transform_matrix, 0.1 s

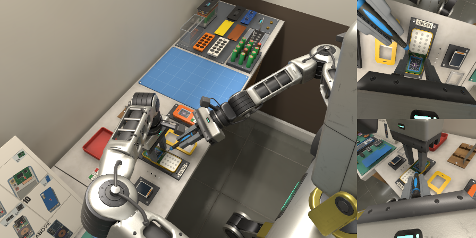R 427 -53 67, 41 73 -54, 87 -49 0, 16. L 468 12 39, -15 -3 -99, -18 98 -1, 41. Base. Camera 160 307 759, 38 -48 -79, -76 -65 3
right matrix: 0.267 0.870 0.415 0.427 0.473 -0.493 0.730 -0.053 0.839 0.002 -0.543 0.067; gripper: 0.016
left matrix: -0.971 -0.185 -0.150 0.468 -0.182 0.983 -0.034 0.012 0.154 -0.006 -0.988 0.039; gripper: 0.041
base: 0.000 0.000 0.000

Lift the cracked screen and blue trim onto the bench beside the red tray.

right matrix: 0.267 0.870 0.414 0.427 0.474 -0.493 0.730 -0.053 0.839 0.001 -0.544 0.070; gripper: 0.000
left matrix: -0.971 -0.185 -0.150 0.468 -0.181 0.983 -0.034 0.012 0.153 -0.006 -0.988 0.039
